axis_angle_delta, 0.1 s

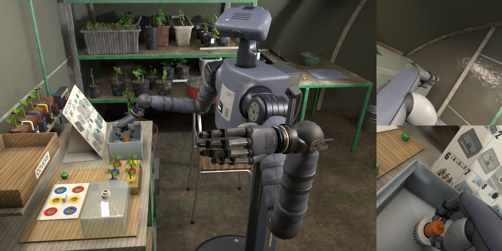R 476 -426 70, -1 0 -100, 99 -16 -1, 20, tips 15 29 124, 24 63 125, 7 64 125, -9 40 58, -21 40 53. L 360 487 529, 86 -49 -13, -50 -79 -36, 96, tips 15 12 123, 21 -106 124, 4 -106 125, -13 -107 122, -28 -104 102. Base. Camera 564 1028 828, -25 -87 -43, -96 27 0

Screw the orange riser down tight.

right position: 0.1 0.0 0.0; rotation: -0.01 -0.02 -1.00 27.8; gripper: 0.5; thumb: 0.3 1.9 -0.6; index: -0.2 -1.1 -0.4; middle: -0.1 -0.9 -0.3; ring: -0.1 0.0 -0.1; little: 0.0 0.0 -0.1
left position: 0.0 0.0 0.0
base: 0.0 0.0 0.0
